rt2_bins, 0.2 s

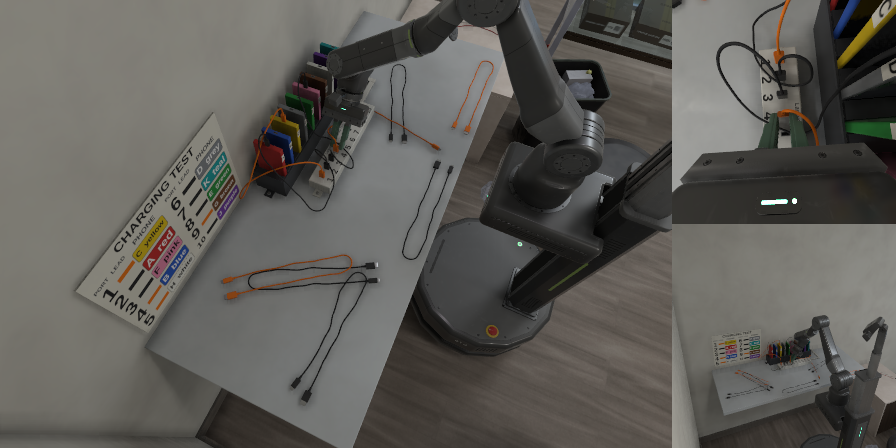R 603 127 60, -1 50 -86, 100 2 0, 15. Base. Camera 289 785 991, 20 -41 -89, -90 -44 0

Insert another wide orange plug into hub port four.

0 128 128 123 127 127 128 255 128 128 128
